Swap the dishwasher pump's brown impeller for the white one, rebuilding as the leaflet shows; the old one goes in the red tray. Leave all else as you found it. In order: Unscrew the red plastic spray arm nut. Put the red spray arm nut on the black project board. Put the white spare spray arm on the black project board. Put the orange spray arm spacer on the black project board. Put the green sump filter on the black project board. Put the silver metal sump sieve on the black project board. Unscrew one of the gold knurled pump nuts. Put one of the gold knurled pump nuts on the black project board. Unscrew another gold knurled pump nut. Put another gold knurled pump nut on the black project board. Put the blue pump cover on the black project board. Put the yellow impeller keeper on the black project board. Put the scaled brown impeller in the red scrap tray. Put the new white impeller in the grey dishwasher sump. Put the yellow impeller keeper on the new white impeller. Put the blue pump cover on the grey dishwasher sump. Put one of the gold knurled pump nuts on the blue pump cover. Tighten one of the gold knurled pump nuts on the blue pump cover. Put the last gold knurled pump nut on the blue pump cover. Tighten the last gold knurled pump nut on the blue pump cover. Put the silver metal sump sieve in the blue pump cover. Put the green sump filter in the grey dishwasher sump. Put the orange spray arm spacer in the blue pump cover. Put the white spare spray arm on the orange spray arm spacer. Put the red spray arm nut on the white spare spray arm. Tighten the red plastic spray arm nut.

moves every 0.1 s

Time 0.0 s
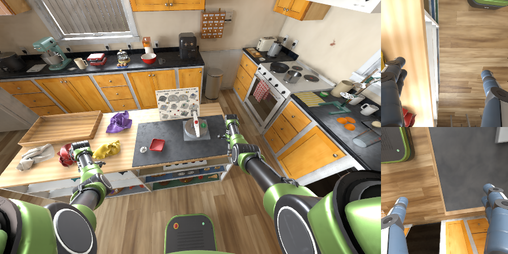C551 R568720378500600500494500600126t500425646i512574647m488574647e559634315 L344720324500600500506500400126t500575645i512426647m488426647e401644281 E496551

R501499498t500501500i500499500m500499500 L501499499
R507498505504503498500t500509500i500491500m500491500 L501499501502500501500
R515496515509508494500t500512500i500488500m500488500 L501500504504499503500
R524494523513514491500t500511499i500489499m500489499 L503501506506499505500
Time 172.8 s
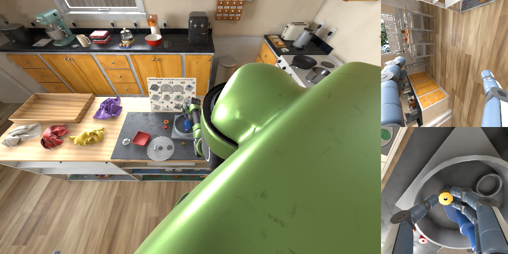C556 R491718419500600500571500429018t500482646i512517647m488517647e516655321 L362669206418557509557582494126t500575645i512426647m488426647e475660193 E446556

R500499499500496500500t500502499i500498499m500498499
R500499499500484500500t500506497i500495498m500495498
R500499498500463500500t500507497i500493498m500493497
R501499498500443500500t500505498i500494498m500495498
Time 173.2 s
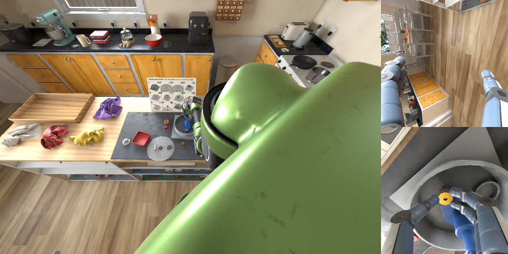C556 R491718418501600500586499448016t500483645i512516646m488515646e516654323 L362669206418557509557582494126t500575645i512426647m488426647e475660193 E446556

R500499498500432500500t500506499
R500498498500428501500t500507498m500495499
R500498498500426501500t500508497i500494498
R501498498499426501500t500508497
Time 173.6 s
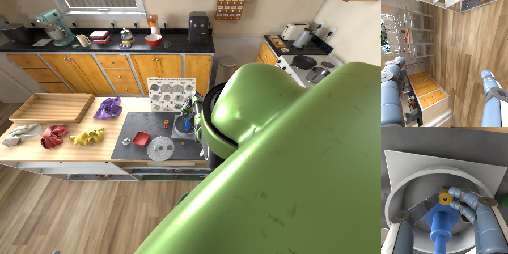C556 R491718418501600501599499516015t500483645i512516646m488515646e516647336 L362669206418557509557582494126t500575645i512426647m488426647e475660193 E446556

R501498498499425501500m500495498
R501498498499438501500i500495499
R501498498499460500500t500509497
hold
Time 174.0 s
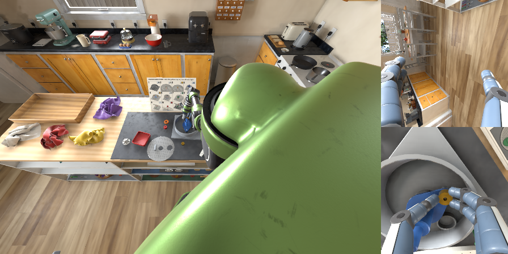C556 R492718418499600501564500577015t500483645i512515646m488515646e513636349 L362669206418557509557582494126t500575645i512426647m488426647e475660193 E446556

hold
hold
R500498498499500500500
hold
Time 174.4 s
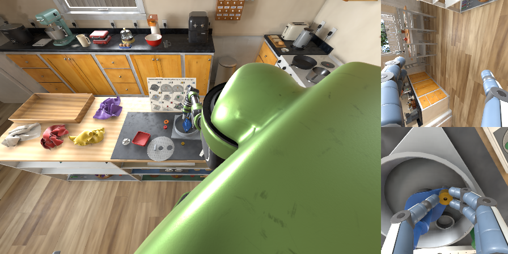C556 R491718418500600500560500580015t500483645i512516646m488515646e513634350 L362669206418557509557582494126t500575645i512426647m488426647e475660192 E446556

hold
R501498499
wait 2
R501498499501502500500t500506498i500496499m500496499
R501499499501507500500t500502499i500498499m500498499
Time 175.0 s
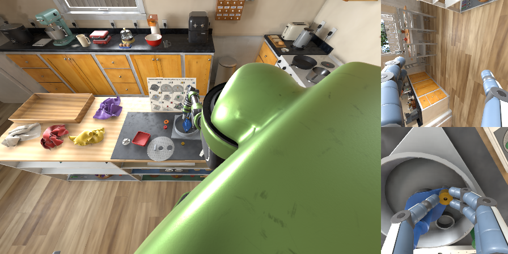C556 R492718418500600500560500580015t500483645i512516646m488515646e513634351 L362669205418557509557582494126t500575645i512426647m488426647e475660192 E446556

R500499499501527500500t500499500i500501500m500501500
R500499500500549500500t500498500i500502500m500502500
R500499499500565500500t500498500i500504500m500504500
R500499499500572501500t500498500i500504500
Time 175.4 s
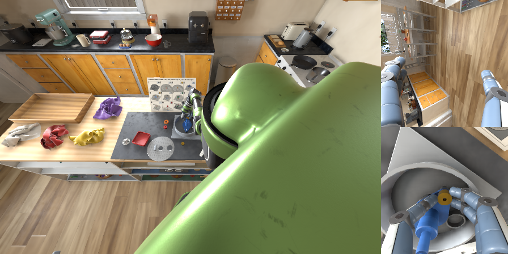C556 R492718418501600500588499547021t500479645i512518646m488517646e515641343 L362669206418557509557582494126t500575645i512426647m488426647e475660193 E446556

R500499499500574501500m500503500
R499498499501575501500
R499498499501576501500
R499498499501572501500
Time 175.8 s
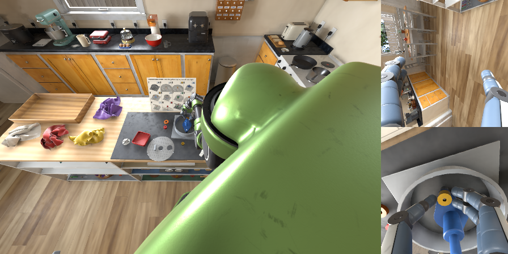C556 R492718418501600499594499465025t500478645i512520646m488520646e516652327 L362669206418557509557582494126t500575645i512426647m488426647e474660193 E446556

R499498499502552501500i500501500m500501500
Rt500499500
Rm500501500
Ri500501500
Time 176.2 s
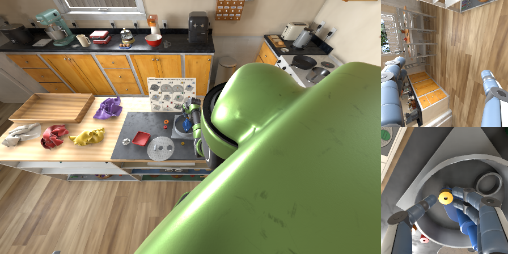C556 R491718419500600500569500428026t500478645i512521646m488521646e516655321 L362669206418557509557582494126t500575645i512426647m488426647e475660193 E446556

hold
Rm500501500
Rt500504500i500496500m500496500
R501499499500499500500
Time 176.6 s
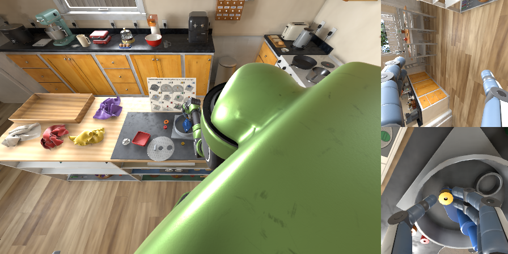C556 R491718419500600500569500427023t500479645i512520646m488520646e516655320 L362669206418557509557582494126t500575645i512426647m488426647e475660193 E446556

R501499499500497500500t500504500i500496500m500496500
R501499499500496500500t500504500i500496500m500496500
R500499499500495500500t500504500i500496500m500496500
R500499499500496500500t500501500i500499500m500499500
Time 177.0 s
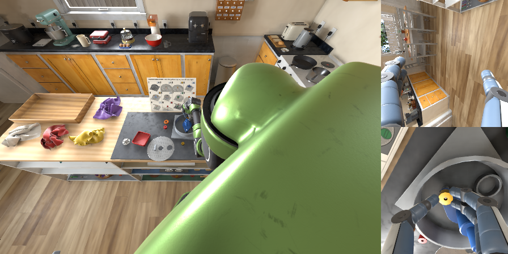C556 R491718419500600500572500430017t500482646i512517647m488517647e516655321 L362669206418557509557582494126t500575645i512426647m488426647e475660193 E446556

R500499499500484500500t500504498i500497499m500497499
R500500498500463500500t500507497i500495498m500494498
R500500498500444500500t500509496i500493497m500493497
R500499498500432500500t500509497m500493498
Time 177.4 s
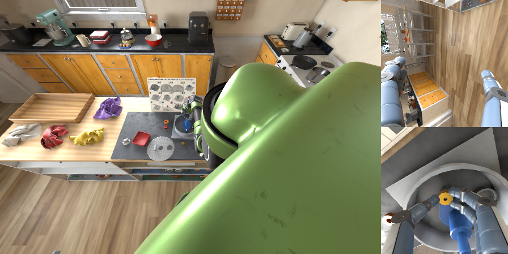C556 R491718418501600500594499465015t500483645i512516646m488516646e516653325 L362669206418557509557582494126t500575645i512426647m488426647e475660193 E446556

R500499498500427501500i500494498
R501498498499426501500
R501498498499426501500
R501499498499426500500
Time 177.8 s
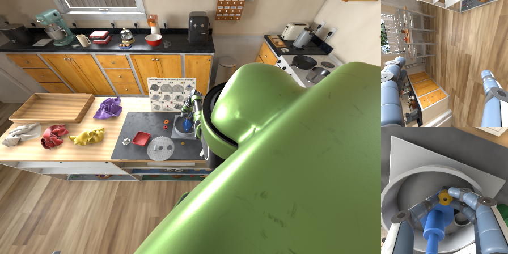C556 R491718418501600501589499546015t500483645i512515646m488515646e516644340 L362669206418557509557582494126t500575645i512426647m488426647e475660193 E446556

R501498498499438501500
R501498498499460501500
hold
hold
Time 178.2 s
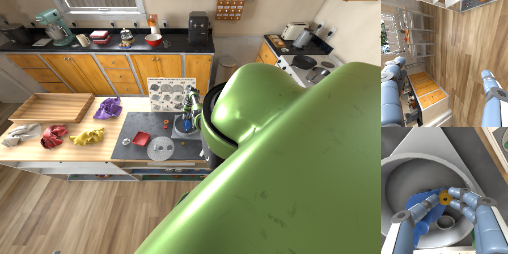C556 R492718418499600500561500579015t500483645i512515646m488515646e513635350 L362669206418557509557582494126t500575645i512426647m488426647e475660192 E446556

hold
hold
R501499499500502499500t500507497i500497499m500496498
R501499499500507499500t500502499i500499499m500498499
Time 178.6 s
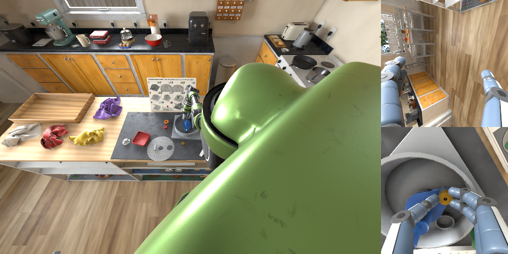C556 R492718418500600500561500579015t500483645i512515646m488515646e513634350 L362669206418557509557582494126t500575645i512426647m488426647e475660193 E446556

R500499499500527499500t500499500i500501500m500501500
R500499499500549500500t500498500i500502500m500502500
R500499499500566500500t500497500i500504500m500504500
R500499499500573501500t500497500i500504500
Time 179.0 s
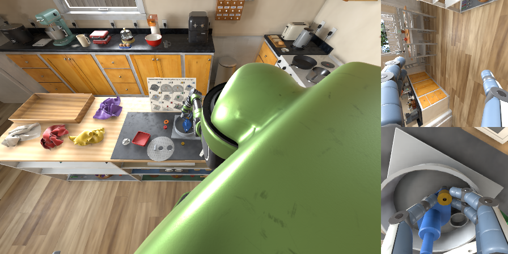C556 R492718418501600500593499538022t500479645i512518646m488518646e515641343 L362669206418557509557582494126t500575645i512426647m488426647e475660192 E446556

R500498499501575501500
R499498499501575501500
R499498499501575501500i500502500m500502500
R499499499501571501500
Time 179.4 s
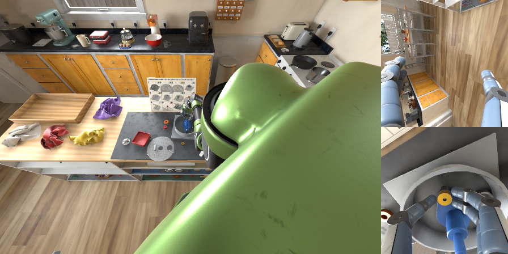C556 R492718418501600498589499455025t500478645i512520646m488520646e516652327 L362669206418557509557582494126t500575645i512426647m488426647e475660193 E446556

R499499500502551501500i500502500
R499498500502528501500i500501501
R500498500502511500500
Rt500499500
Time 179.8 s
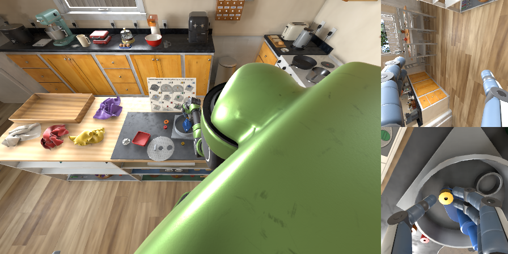C556 R491718419499600500569500427027t500478645i512522647m488521646e516655321 L362669206418557509557582494126t500575645i512426647m488426647e475660193 E446556

hold
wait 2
R500499499500499500500t500504500i500495500m500496500
R500499499500498500500
R500499499500496500500t500504500i500495500
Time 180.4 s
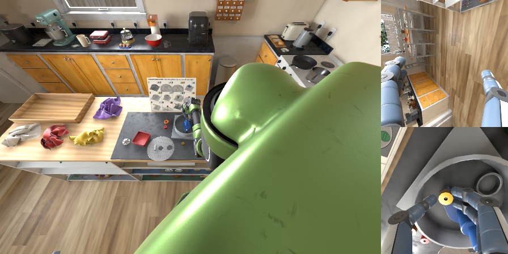C556 R491718419500600500569500428022t500480645i512519647m488519646e516655320 L362669206418557509557582494126t500575645i512426647m488426647e475660193 E446556

R501499499500495500500t500504500i500495500m500496500
R501499499500495500500t500504500i500499499m500496500
R500499499500492500500t500501500i500499499m500501500
R500499498500474500500t500503499i500496499m500498499
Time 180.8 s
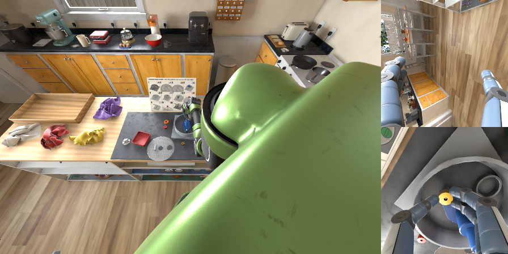C556 R491718419500600500573500432018t500482646i512517646m488517647e516655321 L362669206418557509557582494126t500575645i512426647m488426647e475660193 E446556

R500500498500453500500t500506497i500493498m500495498
R500500498500437500500t500507497m500494498
R500499498500429500500t500508497
R500499498500427501500i500494498
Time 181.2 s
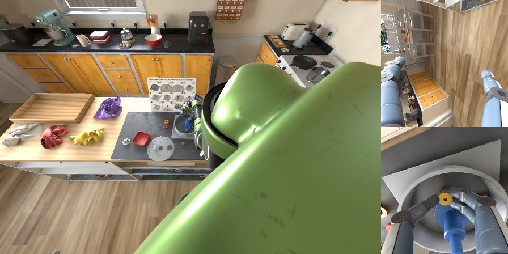C556 R491718418501600500599499485015t500483645i512515646m488516646e516650330 L362669206418557509557582494126t500575645i512426647m488426647e475660193 E446556

R501498498499426501500
R501498498499426501500
R501498498499429501500t500508497
R501498498499449501500
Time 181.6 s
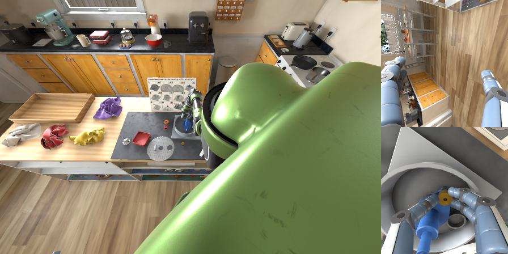C556 R492718418500600501578499563015t500483645i512515646m488516646e514639346 L362669206418557509557582494126t500575645i512426647m488426647e475660193 E446556

R501498498498472500500
hold
hold
R501498498500499500500
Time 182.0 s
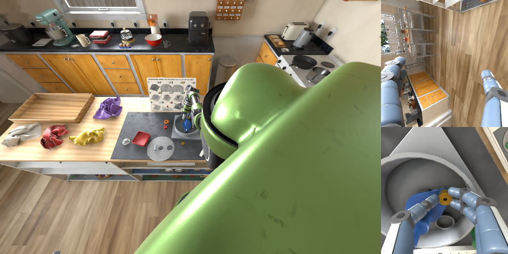C556 R492718418500600500560500580015t500483645i512515646m488516646e513634350 L362669205418557509557582494126t500575645i512426647m488426647e475660192 E446556

Rt500505498i500498499m500498499
hold
Ri500497499m500497499
R500499499500501500500t500503500i500498500m500498500
R500499499500503499500t500501500i500499500m500499500
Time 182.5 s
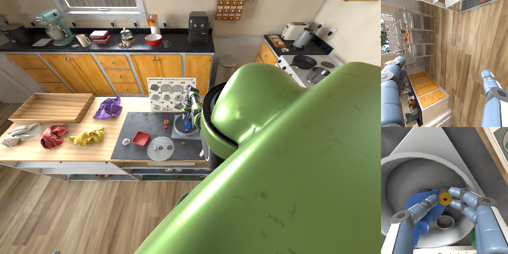C556 R492718418500600500560501580016t500482645i512516646m488516646e513634350 L362669205418557509557582494126t500575645i512426647m488426647e475660192 E446556

R500499499500516499500t500499500i500501500m500501500
R500499499501538500500t500497500i500503500m500503500
R500499499501558500500i500504500m500504500
R500499499501570500500m500503500
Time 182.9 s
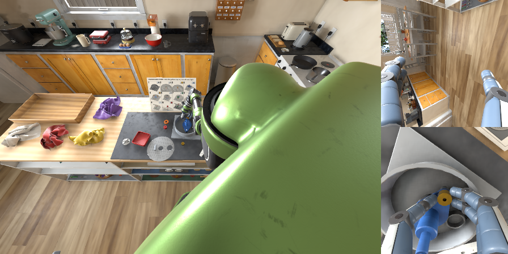C556 R492718418501600500588499547023t500479645i512518646m488519646e515640344 L362669205418557509557582494126t500575645i512426647m488426647e475660192 E446556

R500498499500574501500t500499499m500501500
R500498499500575501500
R500498499501575501500i500502500
R499499499501575501500t500499500m500501500
